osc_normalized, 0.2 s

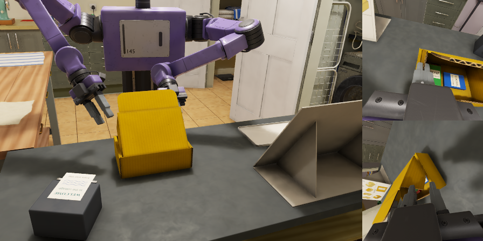R 511 -163 146, 49 46 -74, -24 -74 -63, 30. L 504 68 120, 87 11 -49, 13 -99 1, 2. Base. Camera 1360 -107 521, -89 19 -42, 20 98 3

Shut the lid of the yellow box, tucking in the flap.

[0.038, -0.029, 0.025, 0.188, 0.148, -0.042, 0.36, 0.000, 0.000, 0.000, 0.000, 0.000, 0.000, 1.00, 0.000, 0.000, 0.000]
